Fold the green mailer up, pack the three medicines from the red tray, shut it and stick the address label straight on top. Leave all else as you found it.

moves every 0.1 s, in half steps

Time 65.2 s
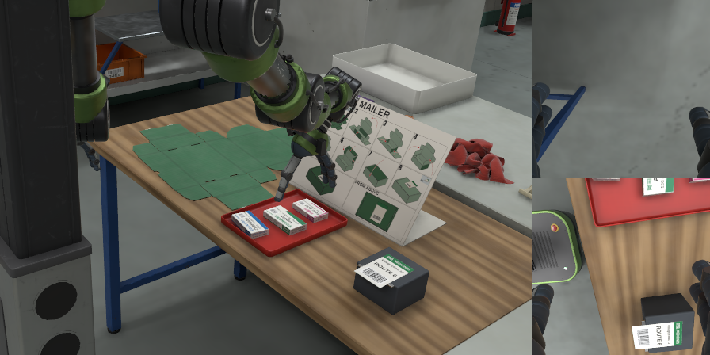C527 R532693608500600500580500560126t500425646i512574647m488574647e515615541 L386718660500600500420500440126t500575645i512426647m488426647e415648586

R498498496t500501500i500499500m500499500 L500498497t500499500i500501500m500501500
R521496495499520499500t500509500i500491500m500491500 L532490494511498497500t500491500i500509500m500509500
R556492494495550493500t500512500i500488500m500488500 L584478487527492494500t500488500i500512500m500512500
R596482486491578492500t500511500i500489500m500489500 L633468480539488487500t500489500i500511500m500511500
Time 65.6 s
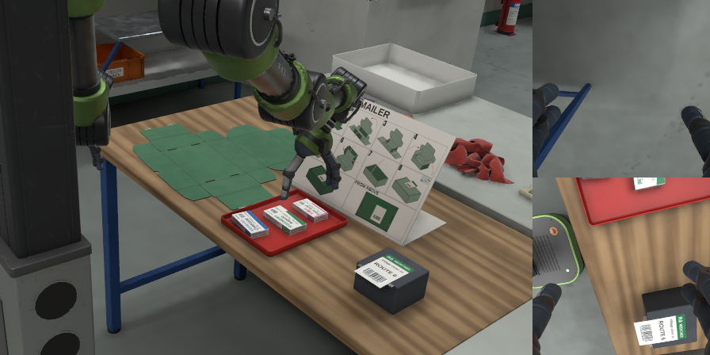C527 R536692608502600498587499550112t500435646i512563647m488563647e516614541 L392717660501600507421505438112t500565646i512436647m488436647e416649583

R623468473487594494500t500502500i500501500m500501500 L663460474543484482500t500498500i500500499m500500499
R641454460487600499500t500510501i500493501m500493501 L674456473540484477500t500489501i500508501m500508501
R652442451490598502500t500503499i500497499m500497499 L677456473535482473500t500497500i500504500m500504500
R658438443496592504500t500503499i500497499m500497499 L677456476531482469500t500490501i500508501m500508501
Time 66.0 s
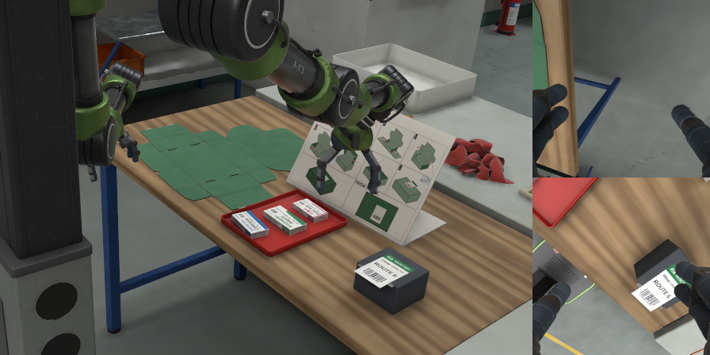C527 R558686603500600491600500500099t500442646i512558647m488558647e528609539 L419711657510595528429526435099t500558646i512442647m488442647e420652568

R661434440502584504500t500502500i500500499m500500499 L677458476525480466500t500477500i500519501m500519501
R662434439510578501500t500517501i500488501m500488501 L677458476521480462500t500495500i500504500m500504500
R664436440515574498500t500499500i500499500m500499500 L677456476515480460500t500508499i500495499m500495499
R665438441522572493500 L677456476510480458500
